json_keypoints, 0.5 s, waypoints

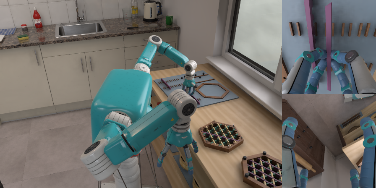R 303 -445 345, 0 0 -100, 83 56 0, 126, tips 0 -73 123, 72 0 123, 0 72 123, -72 0 123. L 361 481 45, 1 -1 -100, -28 -96 0, 9, tips 0 11 123, 11 0 124, 0 -11 123, -12 0 122. Base. Camera 293 -1094 974, -14 85 -51, 99 15 -3
{"right": {"points": [303.0, -445.1, 464.8, 242.3, -486.3, 345.0, 363.0, -403.9, 344.6], "thumb": [0.0, -72.6, 123.2], "index": [72.4, 0.0, 123.3], "middle": [0.0, 72.4, 123.3], "ring": [-72.4, 0.0, 123.3]}, "left": {"points": [359.7, 482.2, 165.4, 356.7, 467.5, 45.5, 364.7, 495.3, 45.3], "thumb": [0.0, 11.1, 123.2], "index": [11.1, 0.0, 123.5], "middle": [0.0, -11.2, 122.5], "ring": [-11.6, 0.0, 122.0]}, "base": [0.0, 0.0, 0.000]}

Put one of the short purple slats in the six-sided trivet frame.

{"right": {"points": [302.9, -445.2, 464.7, 242.3, -486.4, 344.9, 362.9, -404.1, 344.6], "thumb": [0.0, -72.5, 123.2], "middle": [0.0, 72.3, 123.3]}, "left": {"points": [402.6, 408.2, 205.1, 402.8, 397.7, 85.1, 404.9, 417.6, 85.1], "thumb": [0.0, -1.6, 115.9], "index": [-8.6, 0.0, 112.1], "middle": [0.0, 6.0, 112.3], "ring": [3.8, 0.0, 113.3]}, "base": [0.0, 0.1, 0.000]}
